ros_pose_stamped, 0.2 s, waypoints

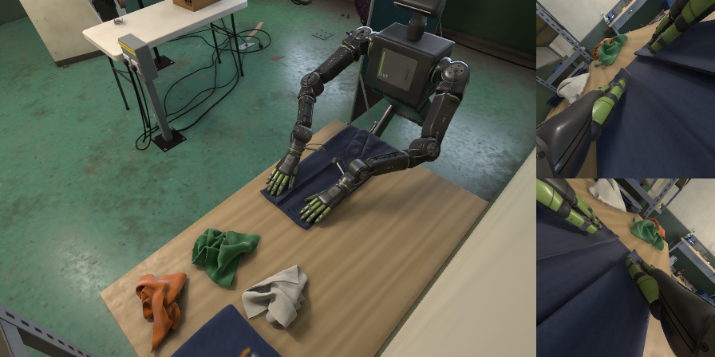R 709 -48 773, 18 4 -98, 96 21 18, 30, tips 56 104 75, 27 144 96, 4 154 101, -17 145 98, -40 123 85. L 710 139 769, 22 -4 -98, -95 22 -22, 30, tips 56 -104 74, 27 -144 97, 5 -154 101, -17 -145 97, -40 -123 85. Base. Camera 1344 577 1849, -42 -50 -76, -73 68 -5
right_pose: {position: {x: 0.7085, y: -0.0477, z: 0.7735}, orientation: {x: 0.625, y: 0.775, z: 0.073, w: 0.055}}
right_gripper: {position: 0.0300}
right_thumb: {thumb_x: 0.0557, thumb_y: 0.1038, thumb_z: 0.0747}
right_index: {index_x: 0.0268, index_y: 0.1438, index_z: 0.0964}
right_middle: {middle_x: 0.0044, middle_y: 0.1538, middle_z: 0.1011}
right_ring: {ring_x: -0.0175, ring_y: 0.1448, ring_z: 0.0976}
right_little: {little_x: -0.0402, little_y: 0.1227, little_z: 0.0855}
left_pose: {position: {x: 0.7102, y: 0.1391, z: 0.7690}, orientation: {x: -0.619, y: 0.777, z: -0.083, w: 0.075}}
left_gripper: {position: 0.0298}
left_thumb: {thumb_x: 0.0558, thumb_y: -0.1039, thumb_z: 0.0744}
left_index: {index_x: 0.0269, index_y: -0.1436, index_z: 0.0972}
left_middle: {middle_x: 0.0045, middle_y: -0.1538, middle_z: 0.1015}
left_ring: {ring_x: -0.0172, ring_y: -0.1448, ring_z: 0.0974}
left_little: {little_x: -0.0402, little_y: -0.1232, little_z: 0.0850}
base: {forward: 0.0000, left: 0.0000, turn_left: 0.000}

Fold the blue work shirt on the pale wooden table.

right_pose: {position: {x: 0.7192, y: -0.0483, z: 0.7699}, orientation: {x: 0.625, y: 0.776, z: 0.069, w: 0.051}}
right_gripper: {position: 0.0281}
right_thumb: {thumb_x: 0.0557, thumb_y: 0.1041, thumb_z: 0.0749}
right_index: {index_x: 0.0269, index_y: 0.1436, index_z: 0.0966}
right_middle: {middle_x: 0.0045, middle_y: 0.1511, middle_z: 0.1045}
right_ring: {ring_x: -0.0169, ring_y: 0.1450, ring_z: 0.0977}
right_little: {little_x: -0.0403, little_y: 0.1227, little_z: 0.0855}
left_pose: {position: {x: 0.7218, y: 0.1393, z: 0.7657}, orientation: {x: -0.620, y: 0.777, z: -0.077, w: 0.071}}
left_gripper: {position: 0.0275}
left_thumb: {thumb_x: 0.0558, thumb_y: -0.1042, thumb_z: 0.0746}
left_index: {index_x: 0.0269, index_y: -0.1436, index_z: 0.0962}
left_middle: {middle_x: 0.0051, middle_y: -0.1519, middle_z: 0.1042}
left_ring: {ring_x: -0.0172, ring_y: -0.1446, ring_z: 0.0976}
left_little: {little_x: -0.0402, little_y: -0.1232, little_z: 0.0851}
base: {forward: 0.0001, left: 0.0000, turn_left: 0.000}
